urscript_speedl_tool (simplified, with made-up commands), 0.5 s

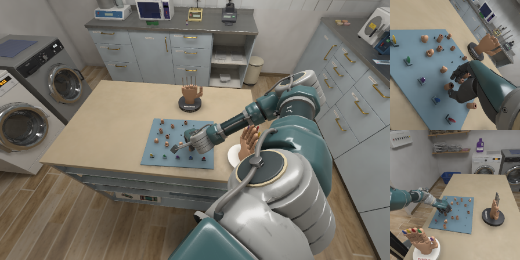R -23 662 402, 1 100 3, -35 -3 94, 26, tips 15 27 124, 24 67 126, 7 68 126, -10 40 66, -22 39 60. Base. Camera 718, 0 80 60, 100 0 0

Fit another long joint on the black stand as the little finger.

speedl(in_tool([0.000, 0.000, 0.021, 0.00, 0.00, 0.00]), a=5)
rq_move(187)
set_thumb([0.000, 0.000, 0.000])
set_index([0.000, 0.000, 0.000])
set_middle([0.000, 0.000, 0.000])
set_ring([0.000, 0.000, 0.000])
set_little([0.000, 0.000, 0.000])
set_base([0.000, 0.000, 0.000])
